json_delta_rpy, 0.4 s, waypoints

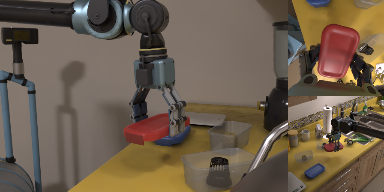R 612 462 109, 2 7 -100, 90 43 4, 96. Camera 1247 146 304, -90 40 -17, 40 91 -1

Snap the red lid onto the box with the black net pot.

{"arm": {"position": {"x": 96.8, "y": 67.2, "z": 2.8}, "rotation": {"roll": 4.9, "pitch": -1.2, "yaw": -26.3}, "grip": 0.72}}
